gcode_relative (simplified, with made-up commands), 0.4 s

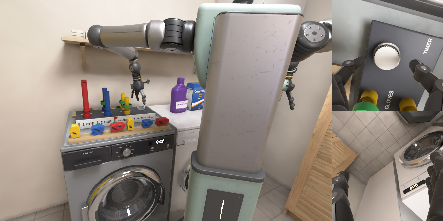R 325 -350 211, 0 -1 -100, 0 100 -1, 126, tips 0 -75 145, 23 74 147, 0 74 147, -23 74 147. L 443 479 130, 18 -14 -97, -71 -71 -3, 72, tips 0 46 145, 23 -100 132, 0 -44 147, -23 -99 132. Base. Camera -610 156 409, 95 12 -30, 15 -99 6

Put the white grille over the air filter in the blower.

T1 G91 G1 X-0.3 Y-0.2 Z0.1
T2 G91 G1 X-1.0 Y9.8 Z13.7 A12.1 B-1.6 C-23.4 S73.4
T2 M100 (index) 0.0 0.0 -1.2
T2 M100 (ring) 0.0 -2.0 -1.4
